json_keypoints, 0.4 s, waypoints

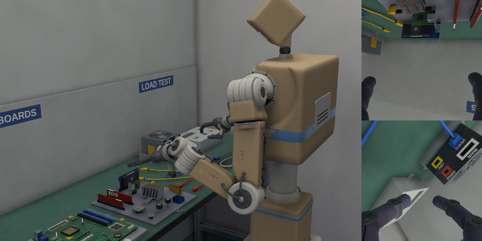R 492 -286 140, 83 -16 -54, 52 56 64, 31, tips 0 -24 147, 0 23 146. L 433 243 194, 88 -30 -37, 27 96 -12, 126, tips 0 75 146, 0 -74 147. Base. Camera -449 1323 689, 54 -80 -25, -83 -56 -2
{"right": {"points": [392.6, -267.6, 204.9, 478.6, -300.5, 123.9, 505.1, -272.0, 156.2], "thumb": [0.0, -23.9, 146.5], "index": [0.0, 23.2, 146.3]}, "left": {"points": [327.1, 278.1, 238.3, 452.4, 312.4, 184.8, 413.2, 172.9, 203.0], "thumb": [0.0, 74.5, 146.0], "index": [0.0, -74.0, 146.6]}, "base": [0.0, 0.0, 0.000]}

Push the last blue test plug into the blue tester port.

{"right": {"points": [381.5, -254.2, 172.0, 465.1, -303.5, 97.0, 493.2, -291.1, 137.3], "thumb": [0.0, -24.3, 146.6], "index": [0.0, 23.5, 146.4]}, "left": {"points": [327.0, 278.2, 238.6, 452.3, 312.6, 185.2, 413.2, 173.0, 203.3]}, "base": [-0.1, 0.0, 0.000]}
